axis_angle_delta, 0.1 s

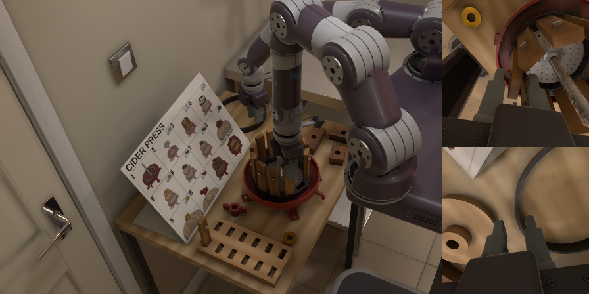R 568 -198 58, 0 1 -100, 91 -42 0, 25. L 326 51 171, 0 0 -100, 71 -71 0, 28. Base. Camera -87 859 1219, 43 -55 -72, -85 -51 -12

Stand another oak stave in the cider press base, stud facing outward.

right position: 0.0 0.0 0.0
left position: -0.1 0.1 0.0
base: 0.0 0.0 0.0
